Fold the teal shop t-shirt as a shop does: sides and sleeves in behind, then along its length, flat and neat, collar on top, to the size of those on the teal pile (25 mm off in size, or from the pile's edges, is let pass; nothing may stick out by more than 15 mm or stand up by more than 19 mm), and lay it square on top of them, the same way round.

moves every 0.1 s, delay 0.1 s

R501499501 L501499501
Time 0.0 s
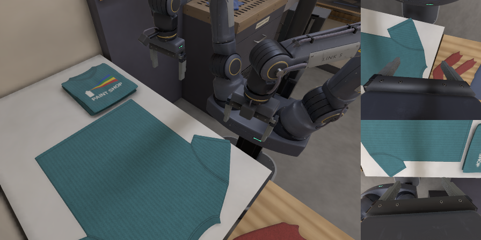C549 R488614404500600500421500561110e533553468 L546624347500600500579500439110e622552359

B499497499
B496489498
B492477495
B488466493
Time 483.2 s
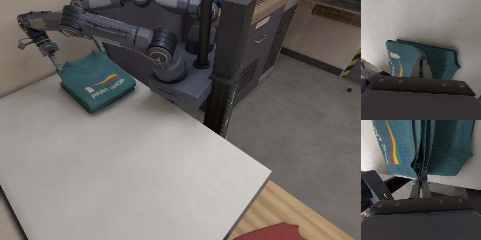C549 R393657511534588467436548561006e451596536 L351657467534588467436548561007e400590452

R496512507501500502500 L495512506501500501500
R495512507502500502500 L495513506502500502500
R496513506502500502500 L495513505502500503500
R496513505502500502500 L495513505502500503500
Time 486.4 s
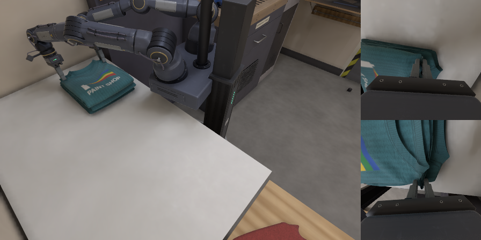C549 R386678520521596480431529566017e450604537 L343678476521595479431530566007e398600454

R501498501502500502500 L500499502502500502500
R500498502502500503516 L499498503502500503523
R498497503502500504500 L498497503503500503500
R498497504503500504500 L498497503503500503500
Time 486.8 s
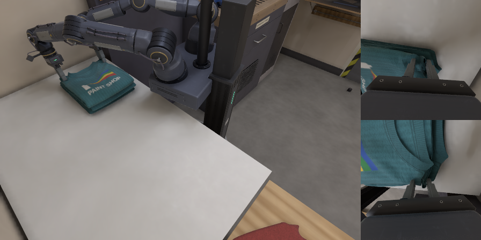C549 R385678521519596482430526567030e450601537 L343678477519596481430527567030e398598452

R497497505504500504500 L497498504504500504500
R496497506505500505500 L496497505505500505500
R495496506506500506500 L495496506506500506500
R496495506506500506500 L495495507506500507500
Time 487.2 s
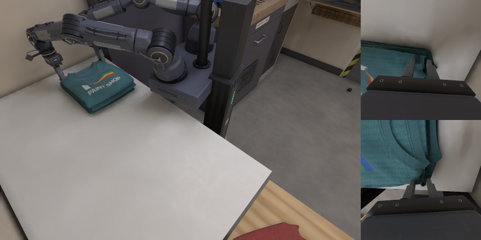C549 R383677523513598488429518568030e451597537 L341677479514598487429519568030e398595450

R496496507506500507500 L494494507506500507500
R495494507506500507503 L495494506506500507503
R496490505505500506500 L496491505505500506500
R498486503504500504506 L498486504504500504506e502494490
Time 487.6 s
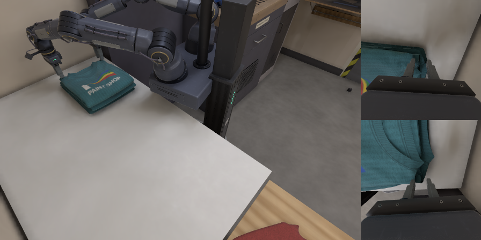C549 R381676525504600496428505569030e452590537 L338675482504600496428506569030e399591445

R501482501502500502500 L501481501
R504480498501500501507 L504479497501500501506
R509478494 L508478494
R513479490500500500506 L513479490500500500506
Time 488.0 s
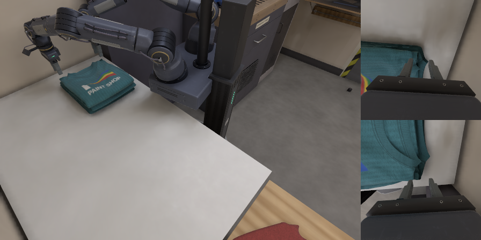C549 R380669526500600500428499569042e454584536 L337669482500600500428500569042e400586441

R516481487 L516481487
R517485485 L517484486
R517489486 L517489485
R516493487 L516493487
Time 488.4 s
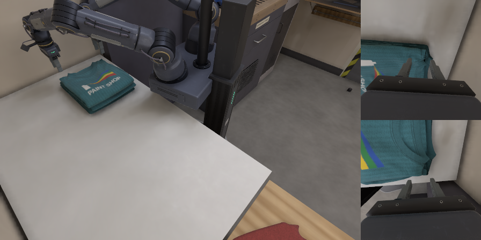C549 R386661520500600501428499569048e458574535 L343661477500600500428500569048e404577434

R511496492 L510496492
L505498498500500500503
hold
hold
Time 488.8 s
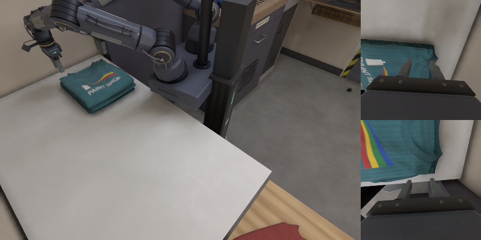C549 R390659516500600501428499569048e460569534 L347659473500600500428500569048e407573430

hold
hold
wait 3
R501500500
R500500500
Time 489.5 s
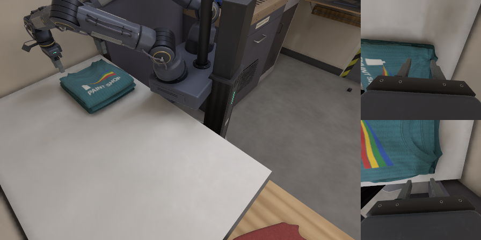C549 R390659517500600500428500569048e460570534 L347659473500600500428500569051e407573430

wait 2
R502499501
R502499500 L502499500
R505498496 L506498497
R509498492500500500503 L510498493500499500503
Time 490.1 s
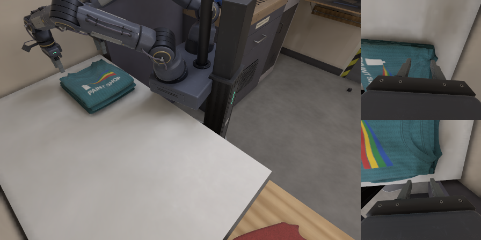C549 R390660517500600500428500569048e460570534 L347659473500600500428500569051e407573430

R512498488 L514498491
R513498486499500500506 L516498490500500500505
R514498484 L518497489
R514497484 L519497488
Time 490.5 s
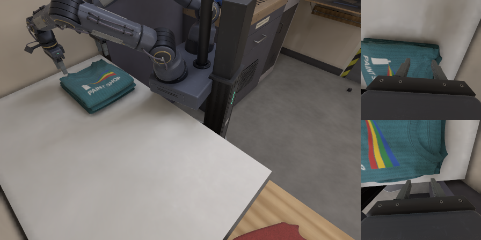C549 R393659512500600500428500569054e462567532 L352659469500600500427500569056e410569426

R515498482 L520498487
R515498483500500500504 L520498487500500500503
R515498484 L518498489
R514498486 L517498489
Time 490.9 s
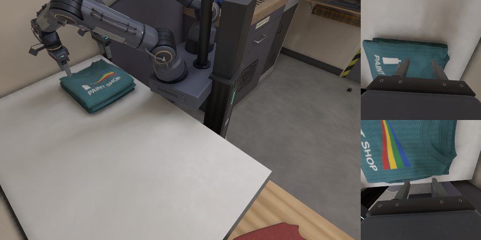C549 R399659504500600500428500569058e464563529 L360658464500600500428500569059e415563421

R512498487 L515498491
R510498490 L513498492
R506499494 L508499496
L504499499
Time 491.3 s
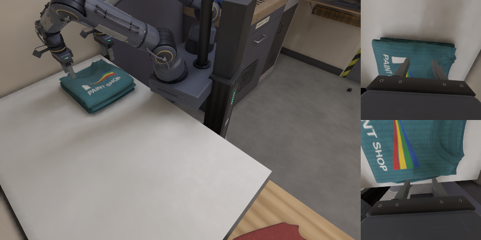C549 R404658499500600500428500569058e466560527 L366658460500600500428500569059e419560418

hold
R501499501
B500501500
B503509500
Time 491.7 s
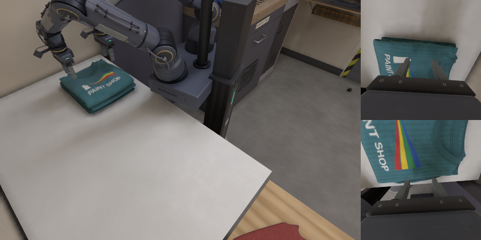C549 R404658498500600500428500569058e466560527 L366658459500600500428500569059e419559418

B506520500
B508527500
B506523500
hold
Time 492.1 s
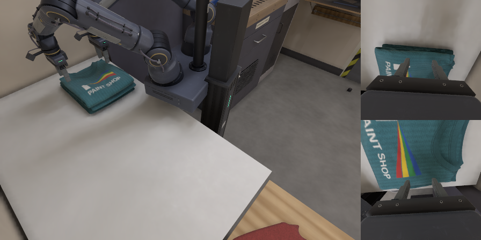C549 R397658492500600500428500569058e461560522 L359658453500600500428500569059e414559413

hold
hold
hold
hold
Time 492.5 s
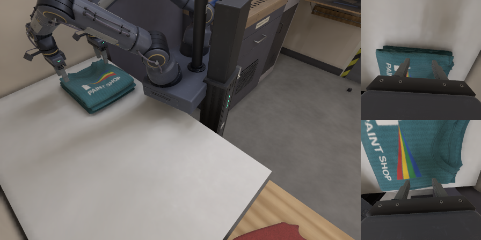C549 R397658492500600500428500569058e459560520 L360658453500600500428500569059e412559411

hold
hold
hold
hold
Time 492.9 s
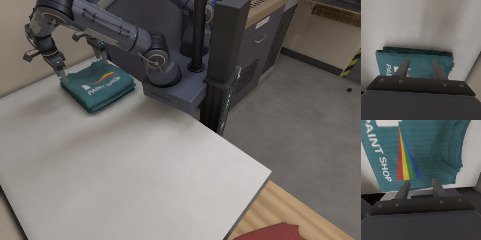C549 R397658491500600500428500569058e459560520 L359658452500600500428500569059e412559411

hold
R495500507500500500497 L497500509500500500497
R488502514 L493502519
R483504519499500499500 L490503526499500499500
R481504521 L489503528
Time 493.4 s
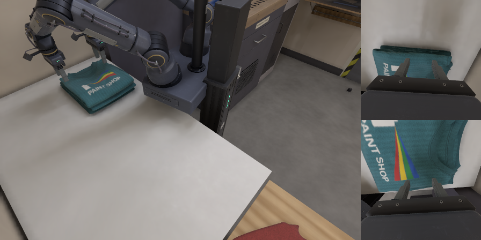C549 R394658494500600500428500569058e458562521 L357659456500600500428500569059e410561413

R481504522499500499497 L488504530499500500497
R481505522 L488505530499500499500
R480506522499500499497 L489506529499500499497
R481507521499500499500 L489507528498500499500
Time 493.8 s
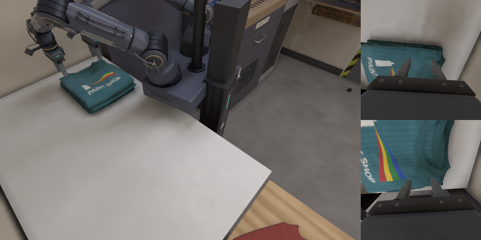C549 R385661503502600498428503569052e453569525 L352661469502600498428503569053e403567422

R482508520498500499497 L490507528498500499497
R484508518498500499500 L491508526498500499500
R486509516499500498497 L492508522499500499497
R489509513499500498500 L494509519499500499500
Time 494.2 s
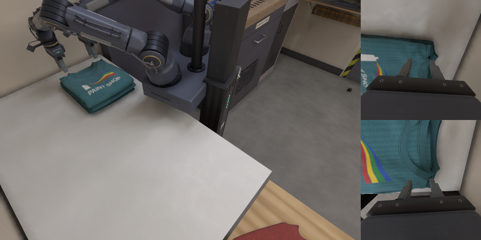C549 R377664512504600496428506569046e448580528 L347664481504600496428506569047e397575433

R491510510498500499497 L496509515498500498497
R493510509498500499500 L498510514498500498500
R495511507498500498497 L499510511498500498497
R497511505498500498500 L500510509498500498500
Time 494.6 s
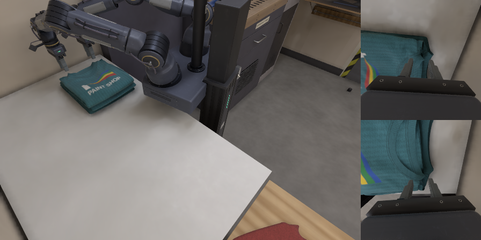C549 R372669517507600493428510569040e445592529 L345669487507599493428510569041e394582442

R499511504498500498497 L500510506498500498497
R500509503 L501509504
R501507501 L501507501499500500497
R502506500500500500500 L501506500
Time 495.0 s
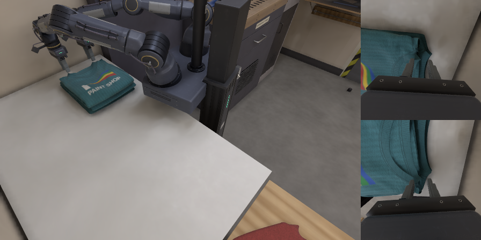C549 R371674518510599491428514568034e443602527 L344674490510599491428514568035e393587447

R502505500 L501505500
R502504501 L502504500
R503501501500500500497
R503500500500500500497
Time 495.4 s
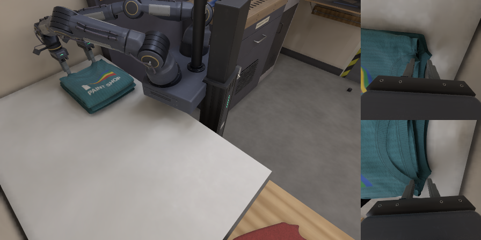C549 R370676518510599490428514568034e442606527 L344676490510599490428514568032e393589447

R502499500500500501497 L501499501500500500497
hold
hold
hold
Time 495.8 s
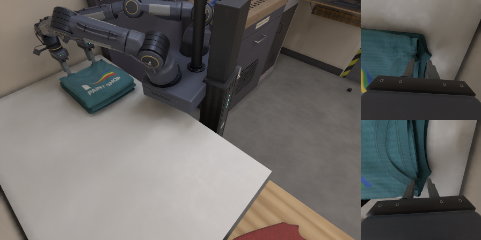C549 R370676518510599491428514568031e442605527 L344676490510599490428514568032e393589448

R503499500
hold
hold
hold
